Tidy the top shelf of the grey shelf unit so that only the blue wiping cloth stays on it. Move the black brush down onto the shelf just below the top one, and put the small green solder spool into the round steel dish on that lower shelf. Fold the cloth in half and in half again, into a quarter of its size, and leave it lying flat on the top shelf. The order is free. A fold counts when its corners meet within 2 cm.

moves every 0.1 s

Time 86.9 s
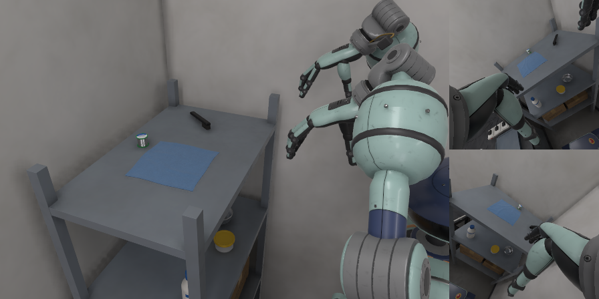C531 R567583453499600499407500537096t515488623i521606624m504606625r487607622e630595484 L550592397500600499593499463096t515512623i521394624m504394625r487393622e557591323

R502500499 L502500499
hold
Li501500500r500511501
Li502500500m501500500r500542494
Lm502500500r502563467
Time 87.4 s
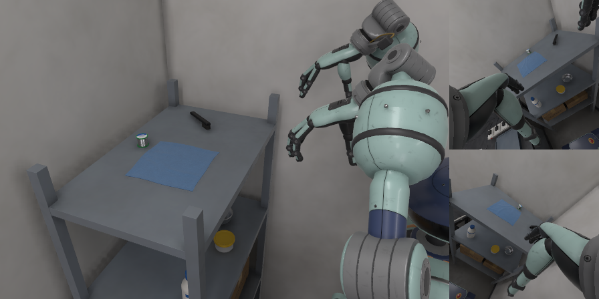C531 R567583453499600499407500537096t515488623i521606624m504606625r487607622e630595484 L551592397501600499593499463096t515512623i523395624m505394625r487426619e557591323

Lr503549448
Li501500500r502521458
Lr501502478
hold
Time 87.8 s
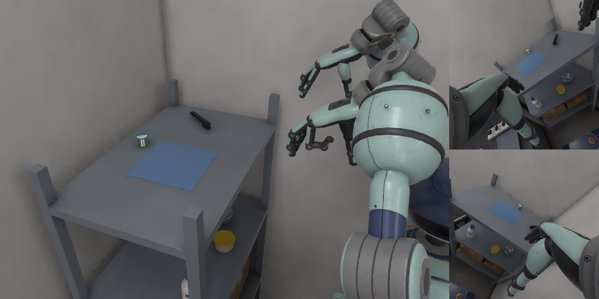C531 R567583453499600499407500537096t515488623i521606624m504606625r487607622e630595484 L551592397501600499593499463096t515512623i524395624m506394625r490460568e557591323

hold
Lr500500499
Ri501500500r500489501
Ri502500500m501500500r500458494
Rm502500500r502437467
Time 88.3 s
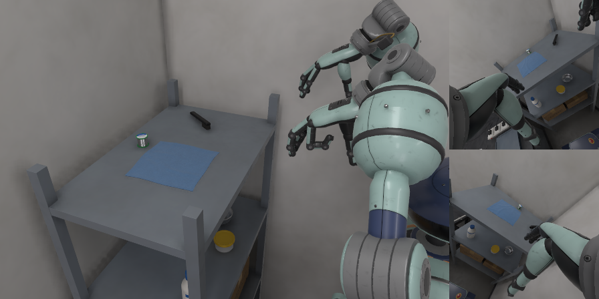C531 R567583453499600499407500537096t515488623i522605624m504606625r487588622e630595484 L551592397501600499593499463096t515512623i524395624m506394625r490460566e557591323

Rr503452448
Ri501500500r502481459
Rr501497481
Rr500499493
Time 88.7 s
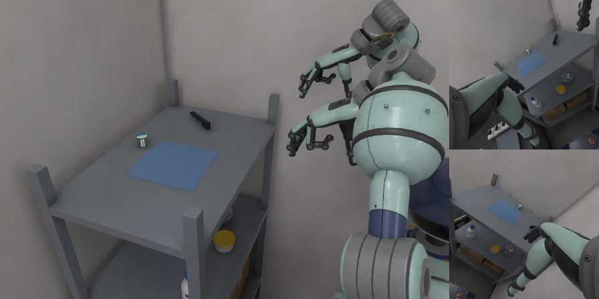C531 R567583453499600499407500537096t515488623i524605624m506606625r490540571e630595484 L551592397501600499593499463096t515512623i524395624m506394625r490460566e557591323

Rr500500495
R501498500 L501498500
R501494500e491496501 L501494500e493498504
R502488499e491490501 L502488499e493492504
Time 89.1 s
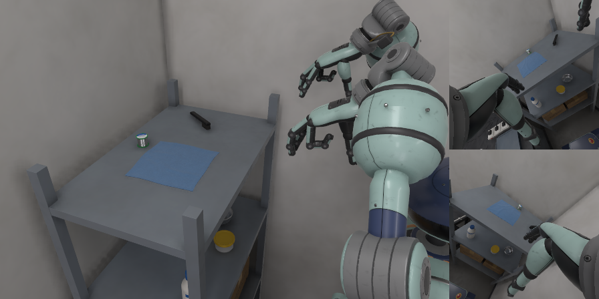C531 R567582453499600499407500537096t515488623i524605624m506606625r490540566e630594484 L550591397501600499593499463096t515512623i524395624m506394625r490460566e557590323

R502483499e492484501 L502482499e492486503
R502479499e491481500 L502479499e493483504
R502474499e490479498 L502474499e494481506
R501473499e489478497 L502473500e495481507
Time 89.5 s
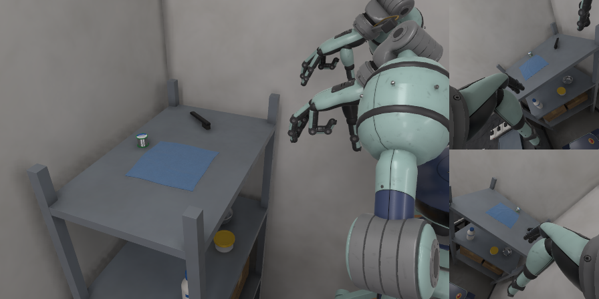C531 R567574453499600499407500537096t515488623i524605624m506606625r490540566e630586483 L551582397501600499593499463096t515512623i524395624m506394625r490460566e557582323

R501476499e490479499 L501476500e494482505
R502479499e491481501 L501479499e492482504
R502479499e491481501 L502479499e492483504
R502480499e491481501 L502480499e492483504
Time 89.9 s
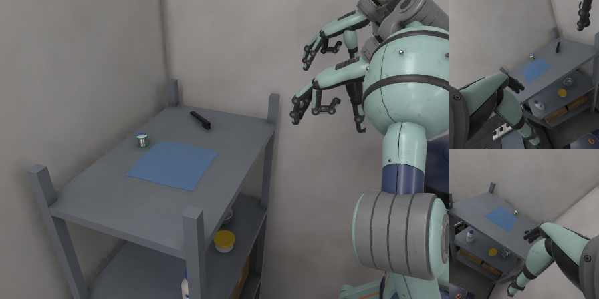C531 R567564453499600499407500537096t515488623i524605624m506606625r490540566e630576483 L550572397501600499593499463096t515512623i524395624m506394625r490460566e558573323

R501479499e491481501 L502479499e493483504
R501478500e491481500 L501478499e493482504
R502479499e491481501 L502479500e492482505
R502479499e491481501 L502479500e492482505
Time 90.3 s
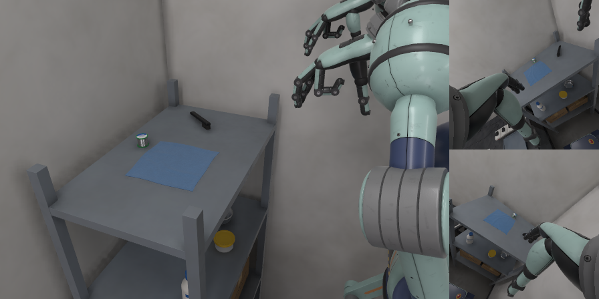C531 R567555453499600499407500537096t515488623i524605624m506606625r490540566e630568483 L550563397501600499593499463096t515512623i524395624m506394625r490460566e558564323

R502478499e490481501 L502478500e492482505
R502478499e490480501 L502478499e492482504
R501478499e490480501 L502478499e492482504
R501479499e491481502 L501479499e492482504
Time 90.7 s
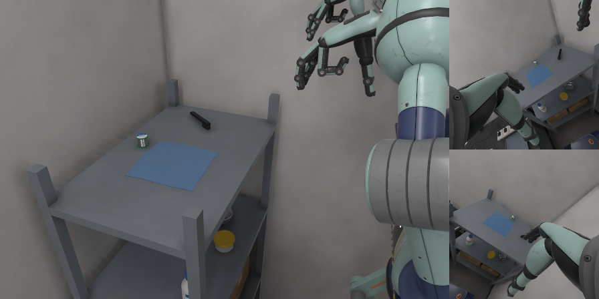C531 R567546453499600499407500537096t515488623i524605624m506606625r490540566e630558483 L550554397501600499593499463096t515512623i524395624m506394625r490460566e558554323

R502479499e491481501 L501478499e492482504
R502479500e491481501 L502479499e492482504
R502479500e490481501 L502479500e492483504
R502482499e491482503 L502482500e491484503
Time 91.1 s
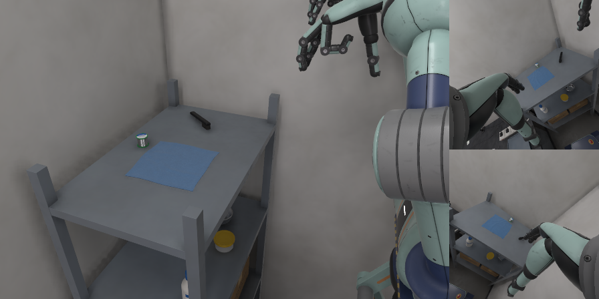C531 R567537453499600499407500537096t515488623i524605624m506606625r490540566e630549483 L550545397501600499593499463096t515512623i524395624m506394625r490460566e558545323

R502487499e491485505 L502486500e489486502
R502492499e491491504 L502492499e489493503
hold
hold
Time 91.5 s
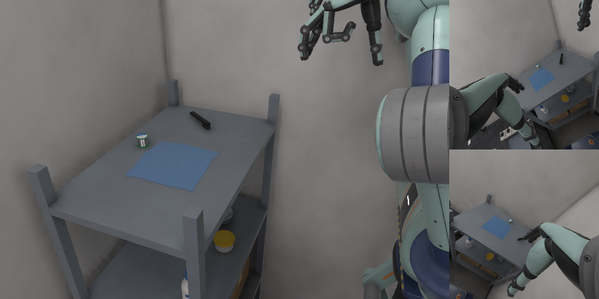C531 R567533453499600499407500537096t515488623i524605624m506606625r490540566e631545485 L550542397500600499593499463096t515512623i524395624m506394625r490460566e557540322

hold
hold
hold
R493502498501498500500t500503501i500494501m500497500 L495503501t500497501i500506501m500503500e493504500
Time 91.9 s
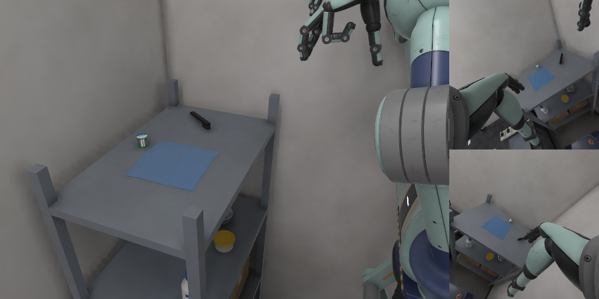C531 R567533453499600499407500537096t515488623i524605624m506606625r490540566e630545484 L550542397501600499593499463096t515512623i524395624m506394625r490460566e557541322

R483507498503497500500t500506501i500490501m500493500 L486508502t500494501i500510501m500507500e492505496
R472513497504495499500t500509501i500489500m500491500 L476514501501501501500t500491501i500511500m500509500e484510494
R463516495505493499500t500510500i500490500m500490500 L468518501502501501500t500490500i500510500m500510500e475516495
R457519495507492499500t500510500i500490500m500490500 L463522503502501500500t500490500i500510500m500510500e471519496
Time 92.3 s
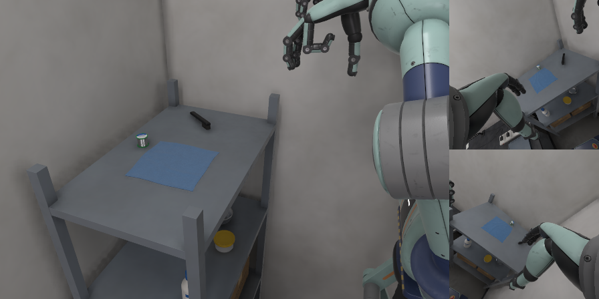C531 R557538452500600505405499530081t515498624i524592625m506596625r490540566e624546484 L541547398499600500593500462081t515502624i524408625m506404625r490460566e553543319

R454520496507492499500t500510500i500490500m500489500 L461524504502501500500t500490500i500510500m500511500
R454521496507491499500t500511500i500490500m501489500 L460525504502501501500t500489500i500510500m500511500
R454520496507491499500t500511500i500490500m501489500 L460526505502501501500t500489500i500510500m501511500
R454520495507491499500t500511500i500490500m500490500 L459524505503501501500t500489500i500510500m501510500
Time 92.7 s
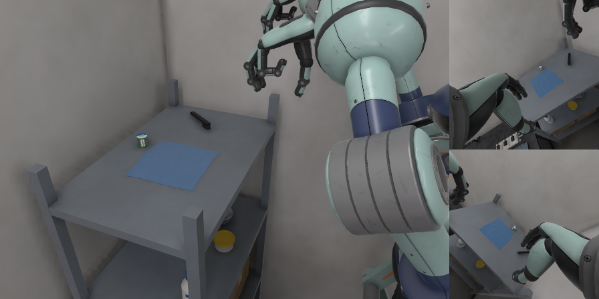C531 R536547452502599516402499518054t515511624i524579625m507582625r490540566e612548482 L523558400499600503592502461054t515489624i524421625m506418625r490460566e543551316

R453521495507491499500t500510500i500495500e461510486 L458523504503501501500t500490500i500505500m500507500
R452522495507491499500t500503500i500497500m500495500e462511484 L458525504502501501500t500497500i500503500m500505500
R453523495507491500500t500503500m500496500e461514483 L460527505502501501500t500497500m500504500
R456526497508490500500t500499500m500499500e461517485 L462528508502501502500t500501500m500501500
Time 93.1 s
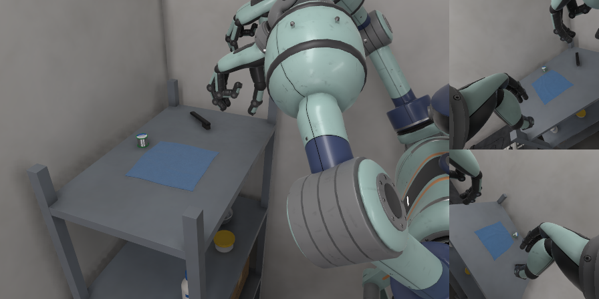C531 R515557450501597526400500504039t515519624i524573625m506574625r490540566e599551476 L505569403498600506591504460040t515481624i524427625m506426625r490460566e535559314

R459528500507490499500t501511498i500494499m500495498r500500499e463519487 L463528510502501502500t500489498i500506499m500505498r500499498
R462532503504493499500t500501500i500499500m500499500r501500500 L466529512502502501500t500499500i500501500m500501500r500500499
R465536506500497500500t500503500i500499500m500498500r501500500 L468532514501502500500t500497500i500501500m500502500
R469540509496501501500t499497501i500503501m500501501r500500501 L470534516500502499500t500503501i500497501m500499501r500500501
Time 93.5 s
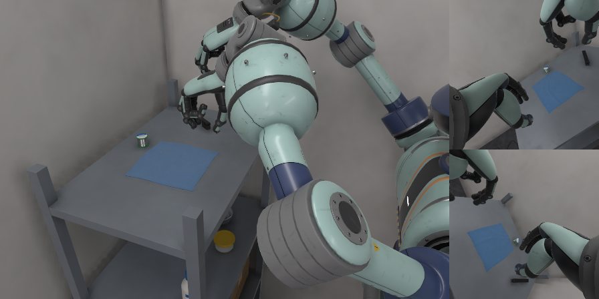C531 R498570452500595532400502494033t515523624i524570625m506571625r491540566e588558475 L489582408498600508590506458033t515477624i524430625m506429625r490460565e528567316

R473542512493504502500i500502500r499500500 L472534519499503499500i500498500
R478544516491506501500i500501500 L473534520499503500500i500499500
R482545517490506501500e482529510 L474535521499503500500
R485545517490506501500 L476535523499503499500
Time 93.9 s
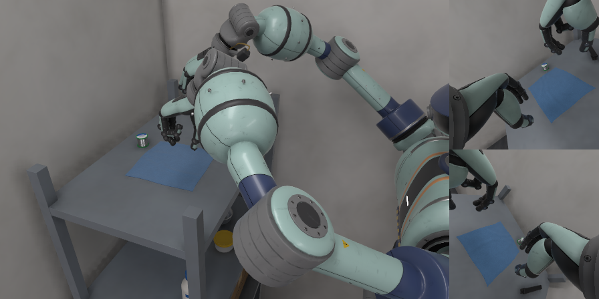C531 R487589458501598520400500502035t515522625i524572625m506572625r490540566e583568481 L477597417499600506589503454035t515478624i524428625m506428625r490460566e522574323

R486545516490505501500 L477534524499503499500
R486545517490505501500 L478534524499503499500
R487546518491505501500 L478534523499503499500
R488543516492505501500e486529504 L480531520
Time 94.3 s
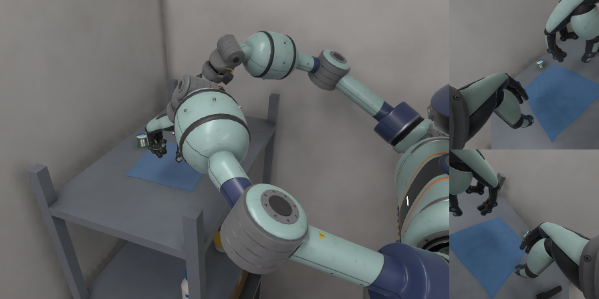C531 R480608465500600506400500509035t515522625i524572625m506572625r490540566e581579488 L466612427502600504586500450035t515478624i524428625m506428625r490460566e518582334

R490537513493505501500 L484526516500502500500
R493526509494504501500 L490519511500502500500
R497517505496502501500 L494512507
R500508502 L498506503
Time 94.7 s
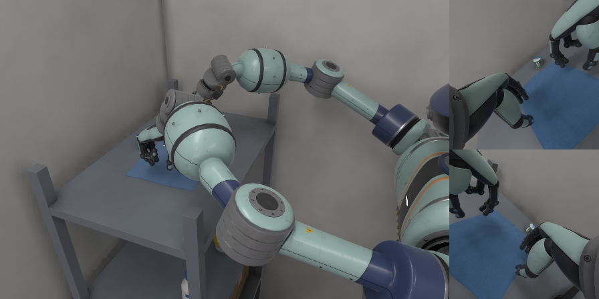C531 R475621469500600498401500515035t515522625i524572625m506572625r490540566e580586491 L460621433503600503585499448035t515478624i524428625m506428625r490460566e517587341

hold
hold
hold
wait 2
R503498499 L503498499
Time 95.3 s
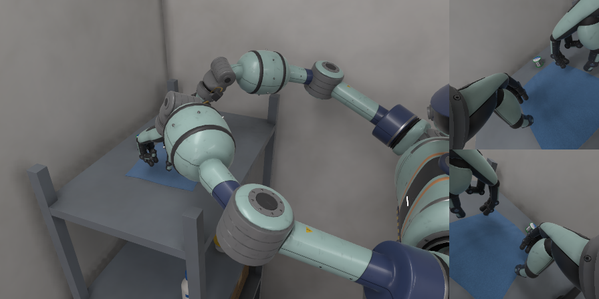C531 R475622469499600498401500515035t515522625i524572625m506572625r490540566e580587492 L460622433502600503585500448035t515478624i524428625m506428625r490460566e517588342

R504498498 L504498498
R504498498
hold
hold
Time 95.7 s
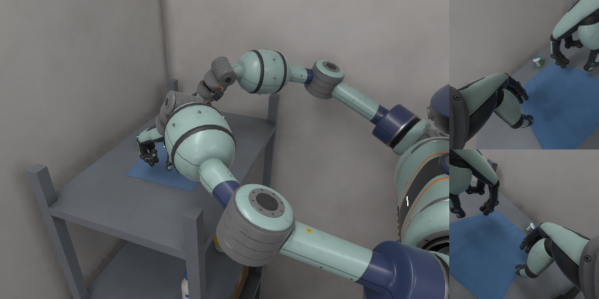C531 R476622469499600498401500515035t515522625i524572625m506572625r490540566e580586492 L460621433502600503585500448035t515478624i524428625m506428625r490460566e517587341

hold
R502505500 L501505498499501500500
R501511500500501500500 L500511497
R501514500 L500516496
R500514499 L500516496
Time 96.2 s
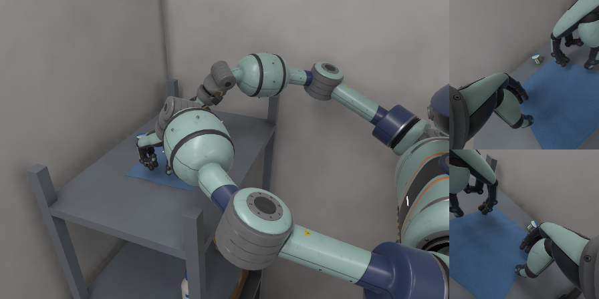C531 R475625469499600498401500515035t515522625i524572625m506572625r490540566e579588492 L460626433502600502585499447035t515478624i524428625m506428625r490460566e516589341

R501513499 L501513496
R502510498 L502509498
R504505499 L503505499
hold
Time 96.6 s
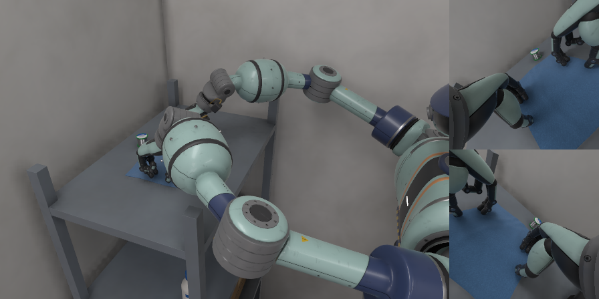C531 R475630469499600498401500516035t515522625i524572625m506572625r490540566e579590493 L459630432502600502585499447035t515478624i524428625m506428625r490460566e515591339

hold
L503499499
hold
R502501499 L502501499
R502503499 L502503499
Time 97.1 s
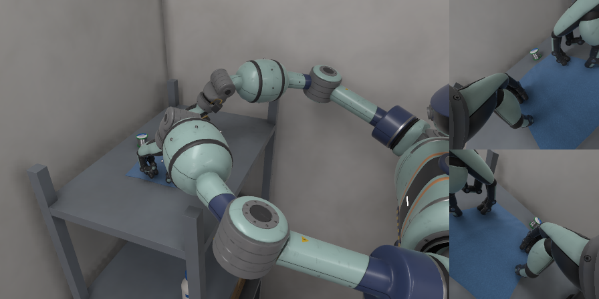C531 R475630469499600498401500516035t515522625i524572625m506572625r490540566e579590493 L459630432502600502585499447035t515478624i524428625m506428625r490460566e515592339

R502504499 L503504499
R502505499 L503505499
hold
L501506500
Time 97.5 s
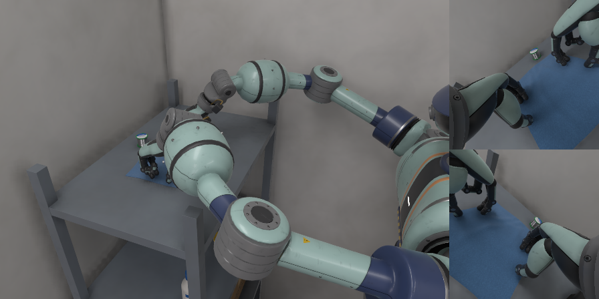C531 R475630469499600498401499516034t514522624i524572625m506572625r490540566e579591493 L460631432502600503585500447034t515477624i524428625m506429625r490460566e515592339

Rt501499500
hold
Lm500499501
hold
Rt501500500i500498500m500499500 Lt500499500i500502500m500501500
Rt501504500m500498500 Lt501495499m500502499
R501506499t502515497i499493498m500493498r500500498 Lt502484496i499508498m500507498r500500497
Rt503525493i499488497m500489496r500500497 L501505499t503474493i499512497m499511497
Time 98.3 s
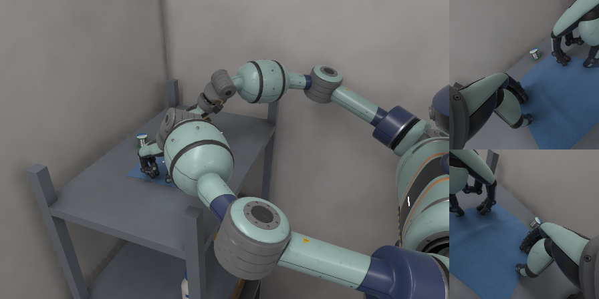C531 R475631469499600498401499515026t515527623i523569625m506569624r490540565e579591493 L460631432502600502585500447025t515472623i523432625m506432624r490460565e515592339

R501505500t503525492i499487497m499488496r500500497 Lt502476493i499512497m499511497r500500497
Ri499490498m499491497r500500497 L501504499t501485495i499509498m500509498r500500497
R503504501t500504500i499495500m500496500r500500497 L502504499t498519506i501493503m501493503r500500503
R503499499500500500500t499499502i500498501m500499502r500500497 L503499499500500500500i501490504
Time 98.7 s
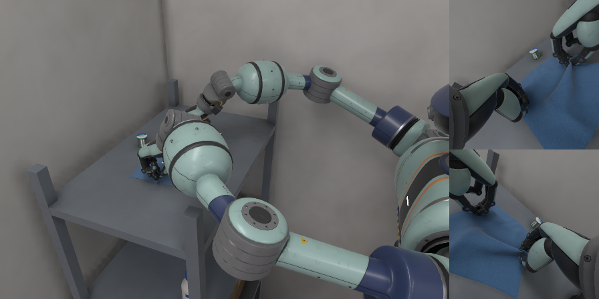C531 R475631469499600497401499515000t517546619i523559623m506558621r490540561e579591493 L459631432502600503585500447000t517455619i523441623m506441622r490460563e515592339

Rt499500501i500496500m500498501r500501497 L502500499i501489503m500491503
R501501500t500503500i499494499m500496500r500501497 Lt499508502i501492502m500496502
Ri499494499m500496499 Lt500505501i501494501
Rt500505499m500496499r500501498
